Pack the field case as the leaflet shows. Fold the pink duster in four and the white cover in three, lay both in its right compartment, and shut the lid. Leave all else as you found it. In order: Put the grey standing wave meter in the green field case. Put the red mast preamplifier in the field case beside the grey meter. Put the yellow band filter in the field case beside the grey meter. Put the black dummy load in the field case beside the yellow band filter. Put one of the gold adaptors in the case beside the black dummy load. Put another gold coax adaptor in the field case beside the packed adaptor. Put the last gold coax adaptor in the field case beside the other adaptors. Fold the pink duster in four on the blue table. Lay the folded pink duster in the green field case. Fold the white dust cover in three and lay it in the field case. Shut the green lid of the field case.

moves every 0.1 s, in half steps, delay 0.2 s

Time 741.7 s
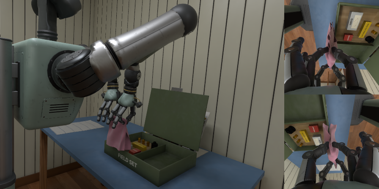C506 R487558464489599512428500431001t500489643i523578645m500507644r477578645e532454399 L472557480511599489572500569000t500506645i523422645m500489646r477422645e408471535

B500468499
B500480500
B500491500
hold
R494498502499500498500
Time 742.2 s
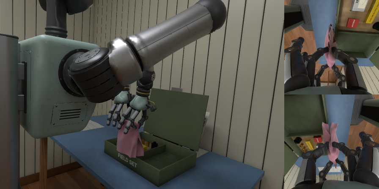C506 R498558453489599512428500431001t500489643i523578645m500507644r477578645e542454388 L483557469511599489573500569000t500506645i523422645m500489646r477422645e419471524

hold
hold
hold
hold
hold
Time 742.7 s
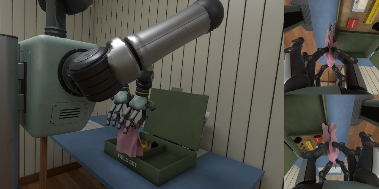C506 R497558453490599511427500431001t500489643i523578645m500507644r477578645e542454388 L482557469511599489573500569000t500506645i523422645m500489646r477422645e419471524

hold
hold
hold
hold
hold
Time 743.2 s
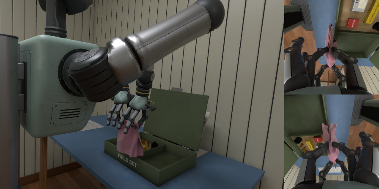C506 R497558454490599511427500431001t500489643i523578645m500507644r477578645e542454388 L482557469511599489573500569000t500506645i523422645m500489646r477422645e419471524

hold
hold
hold
hold
hold
hold
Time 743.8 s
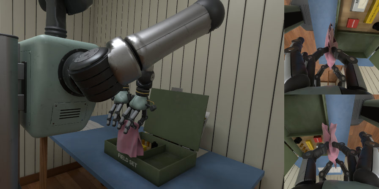C506 R497558453490599511428500431001t500489643i523578645m500507644r477578645e542454388 L482557469511599489573500569000t500506645i523422645m500489646r477422645e419471524

hold
hold
hold
hold
hold
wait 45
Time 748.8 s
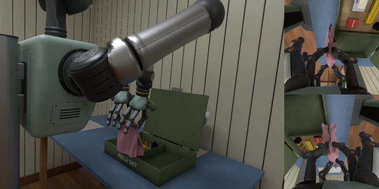C506 R497558453490599511428500431001t500489643i523578645m500507644r477578645e542454388 L482557469511599489573500569000t500507645i523422645m500489646r477422645e419471524

hold
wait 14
R501498496 L501498496
R515498479 L514498477
R530496460 L530500458
R547498447500498500500 L549502446500498500500
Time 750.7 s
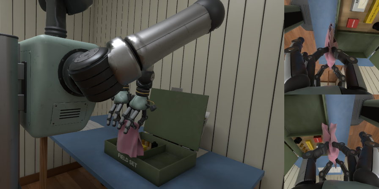C506 R498558453490599511428500431001t500489643i523578645m500507644r477578645e543454386 L483557469511599489572500569000t500507645i523422645m500489646r477422645e421470523

R559506446 L559506446
R561520466500498500500e519520451 L560518464
R556532492e515522481 L554532491
R544540517e513526511 L542542517
R536546531e513528530 L537546533
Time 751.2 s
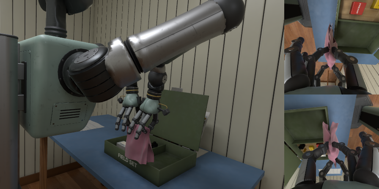C506 R512561442489599511428500430001t500489643i523578645m500507644r477578645e549458372 L497560458511599489572500569000t500507645i523422645m500489646r477422645e438473515

R533546536498500501500e509528539 L533544536498500501500
R535544536 L533544536
R537542535499500502500e514544534 L535544536498500501500
R537542535499500502500e514550534 L537542535499500502500
R538544537499500502500 L538544537497500503500
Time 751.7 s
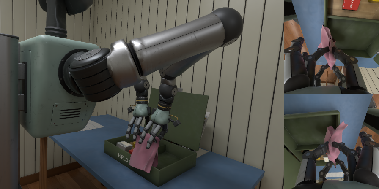C506 R523573451488599510429498430001t500489643i523578645m500507644r477578645e552467380 L508573467509599488572502569000t500507645i523422645m500489646r477422645e442481515

R536542538499500502500 L536542538
R533540534496500501500 L531542535498500501500
R530536531496500501500 L528538532499500502500
R529536527499500502500e500538535 L527538528497500503500
R529538527499500502500e502548530 L529538527
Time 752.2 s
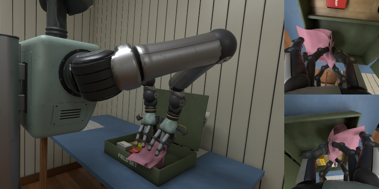C506 R533585460485599506429494430001t500489643i523578645m500507644r477578645e552477391 L518585476507599485572506569000t500506645i523422645m500489646r477422645e448489512

R526538526 L528538525498500501500
R526538526499500502500 L525538528497500503500
R527538528499500502500 L525538528
R527538528496500501500 L527540528499500502500
R527538528498500501500e482544547 L526540526497500503500
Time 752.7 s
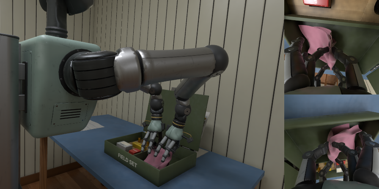C506 R541596468482598504429490430001t500489643i523578645m500507644r477578645e551487400 L526596484503598482572510569000t500506645i523422645m500489646r477422645e455496506

R527538528499500502500e483552542 L526538526
R523534523499500502500e482548538 L522534525498500501500
R518526518 L516526518
R509514510500500500500m500463473 L509514510500500500500
hold
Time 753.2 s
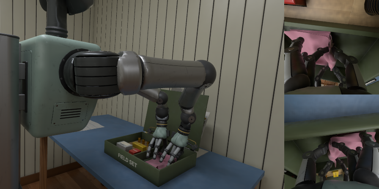C506 R549607475479598502430486430001t500489643i523578645m500507644r477578645e547497410 L533607491501598479572514568000t500506645i523422645m500489646r477422645e463505496

L496498499
hold
R498498501m500464474 Lt500469480m500543469
R501498504t500515491i500506497m500476485r500506497 L499498502t500482488i500494497m500531481r500493497
R504498505t500492500i500517491m500505499r500516491 L502498506t500510498i500486492m500501496r500484491
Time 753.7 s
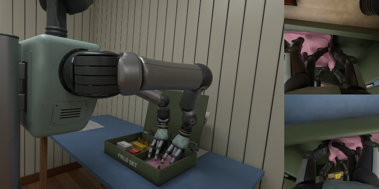C506 R549608476479598502430486430001t500489643i523578645m500507644r477578645e547498410 L534608492501598479572514568000t500506645i523422645m500489646r477422645e464506494

R506498507503500495500t500475502i500519488m500527503r500516491 L506498507503500497500t500527500i500481489m500477500r500481489
R509496508505500495500t500472502i500518487m500532503r500516489 L507496509507498494500t500532500i500485491m500471501r500486491
R509494510505500495500i500510492r500512491 L507494509507498494500t500528500i500489491m500473502r500489491
R507492510507500494500t500489500i500506495m500511500 L505492511505500495500t500514500i500494494m500489501r500493494
R504486507506500492500 L502486508507500494500t500505500
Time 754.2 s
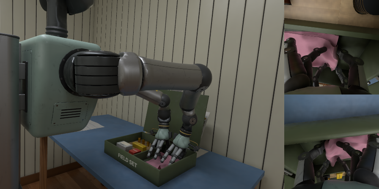C506 R552608478481598504430489430045t500468645i523599632m500531647r477597634e547498411 L536608494504598482572510569043t500530645i523402634m500469646r477403634e464506494

R501478502506502492500 L499478502507498494500i500498498m500501500
R493468496507502494500 L493468496505500495500r500497497
R487460489505500496500 L487460489505500495500
R483454484503500497500 L483454484505500495500i500495495
R478452481503500497500 L478452481r500497497
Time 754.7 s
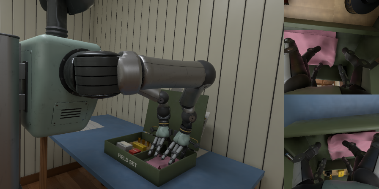C506 R553602479487599510429498430058t500461645i523602629m500537647r477603629e550493405 L537602495509599487572503569058t500539645i523403634m500463647r477399631e460500500

R470446475 L470444475
R462442467 L459440472502500501500e470452527
R451448466 L442448477505500505500e471454523
R445460466501502502500 L429460483506500507500e469462523
R439476469501502504500 L419474494509502510500
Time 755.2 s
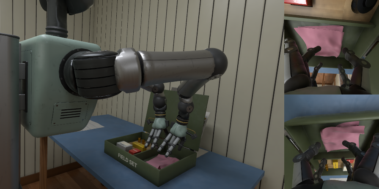C506 R545588473489599512429501430058t500461645i523602629m500537647r477603629e553484394 L529588489510599490572499570058t500539645i523402633m500463647r477400631e451488509

R438486474e503488482 L415486501510502514500
R438490474501502504500 L413490502512502513500
R438490474503502503500 L411490502512502513500
R436488472503500503500 L411490502512500513500
R436488472503500503500 L411490500512500513500e482466503
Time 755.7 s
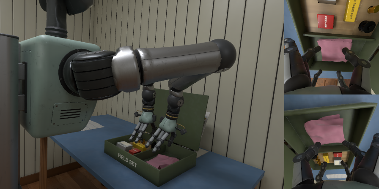C506 R529583465487598514427500431058t500461645i523602629m500537647r477603629e555481387 L507583488501600500573499569058t500539645i523402633m500463647r477400631e443480514

R436490472503502503500 L411490500514502513500e484456496
R436490472 L413488502514502513500e486464496
R442490473501500504500 L420490502512502513500e487472498
R448490477 L426492502510502512500e491464490
R457494481501502502500 L440494501509500510500e497470488
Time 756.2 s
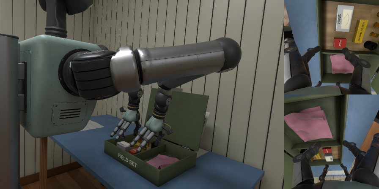C506 R513580457485598517427500432058t500461645i523602629m500537647r477603629e555481384 L483580489490599512573499568058t500539645i523402633m500463647r477400631e437471515

R469496486502502501500 L458494499506500507500e498484494
R481496491 L477496500
R493498496 L492498500
hold
hold
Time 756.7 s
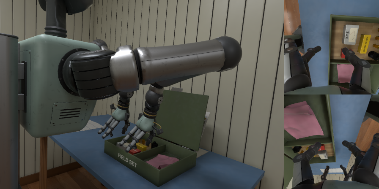C506 R504579454484597518426500433058t500461645i523602629m500537647r477603629e556480384 L472579490484597518574500567058t500539645i523402633m500463647r477400631e436466514

hold
B500503500
B500510500
B500517500
B501524500
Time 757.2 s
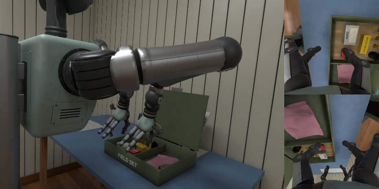C506 R504579454484597518426500433058t500461645i523602629m500537647r477603629e554481385 L471579490484597518574500567058t500539645i523402633m500463647r477400631e434466515

B501530500
B501537500
B500543500
B500548500
B501553500
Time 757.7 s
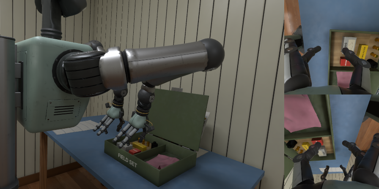C506 R493579466484597518426500433058t500461645i523602629m500537647r477603629e542481398 L460579502484597518574500567058t500539645i523402633m500463647r477400631e422466528

B501557500
B501562500
B501566501
B501569501
B501570500
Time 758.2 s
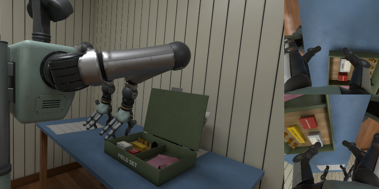C506 R472579488484597518426500433058t500461645i523602629m500537647r477603629e520481421 L439579524484597518574500567058t500539645i523402633m500463647r477400631e400466551

B502572500
B502572500
B501572500
B501572500
B501570501
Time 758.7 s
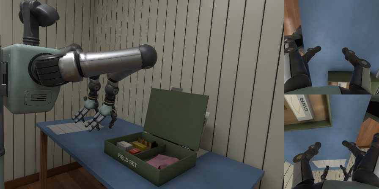C506 R445579516484597518426500433058t500461645i523602629m500537647r477603629e493481450 L412579552484597518574500568058t500539645i523402633m500463647r477400631e373466579

B501567501
B501567500
B501564500
B501559500
B501554500
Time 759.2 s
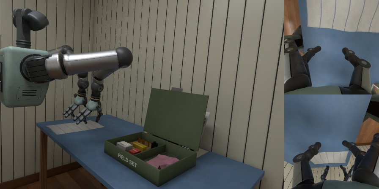C506 R419579543484597518426500433058t500461645i523602629m500537647r477603629e467481476 L386579579484597518574500568058t500539645i523402633m500463647r477400631e347466606

B501550500
B501544500
B500538500
B500532500
B500526501
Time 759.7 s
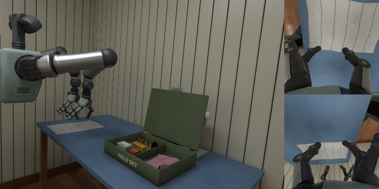C506 R399579563484597518426500433058t500461645i523602629m500537647r477603629e449481495 L366579599484597517574500568058t500539645i523402633m500463647r477400631e329466624

B501519500
B500512500
hold
hold
hold
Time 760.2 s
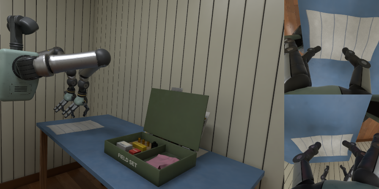C506 R392579571484597518426500432058t500461645i523602629m500537647r477603629e443481502 L359579607484597517574500568058t500539645i523402633m500463647r477400631e323466631

hold
hold
hold
R487508514 L487510514
R479520529 L478522527
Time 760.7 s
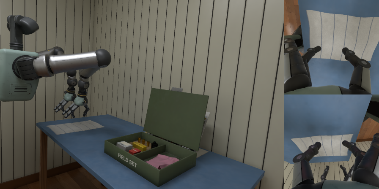C506 R392579571484597518426500432058t500461645i523602629m500537647r477603629e443481501 L359579607484597518574500568058t500539645i523402633m500463647r477400631e323466631

R471532537 L470532535
R463542539 L461540540
R456548542 L456548543
R452548543500500500500 L454550544
R455544540e471530566 L458546541
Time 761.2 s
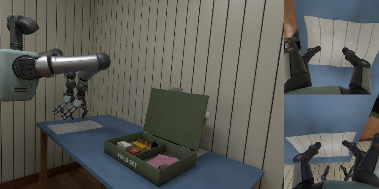C506 R385587579484597518426500432058t500461645i523603629m500537647r477603629e439487516 L352587615484597517574500568058t500539645i523402633m500463647r477400631e316472637

R462540536 L462538536
R472532527 L470530527e469536523
R480522516 L478522519e472536520
R490510507 L488510510
hold
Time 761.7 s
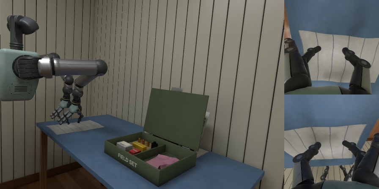C506 R375599589484597517426500432058t500461645i523603629m500537647r477603629e433494529 L342598625484597517574500568058t500539645i523402633m500463647r477400631e307481644

R499498498
hold
hold
R499498498
hold
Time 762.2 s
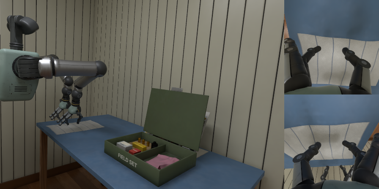C506 R374599590483597518426500432058t500461645i523603629m500537647r477603629e433495530 L341599626484597517574500568058t500539645i523402633m500463647r477400631e307481644

hold
R499516498 L500516500
R499534498499502498500 L499536502502502499500e504538507
R498542501 L497542503e497552511
R499538502 L497538503e502544506
R498534499 L498532499e503530503
R499528498 L499526496e506522500
